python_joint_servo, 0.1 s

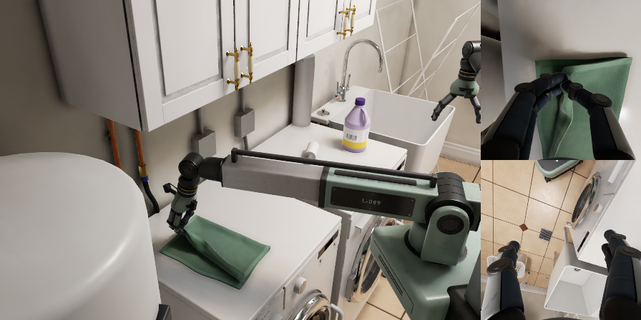R joints 2 112 143 0 -112 -70, 573 -183 286, 0 0 -100, 37 93 0, 126, tips 0 -75 146, 12 74 147, -12 74 147. L joints 64 89 247 0 -75 72, 364 826 76, 10 22 -97, 73 -68 -8, 0, tips 0 9 146, 12 -3 146, -12 -5 147. Torso joints 663. Camera -710 767 931, 86 -11 -50, -13 -99 -1
right.servo_j([0.029, 1.949, 0.143, 0.004, -1.948, -1.219])
right.gripper.move(0.126)
right.move_thumb(0.000, -0.075, 0.146)
right.move_index(0.012, 0.074, 0.147)
right.move_middle(-0.012, 0.074, 0.147)
left.servo_j([1.123, 1.556, 0.247, -0.002, -1.307, 1.253])
left.gripper.move(0.000)
left.move_thumb(0.000, 0.009, 0.146)
left.move_index(0.012, -0.003, 0.146)
left.move_middle(-0.012, -0.005, 0.147)
torso.move(0.663)

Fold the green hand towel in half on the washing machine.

left.servo_j([1.151, 1.511, 0.255, -0.010, -1.208, 1.316])
left.move_thumb(0.000, -0.022, 0.126)
left.move_index(0.012, 0.019, 0.133)
left.move_middle(-0.012, 0.020, 0.133)
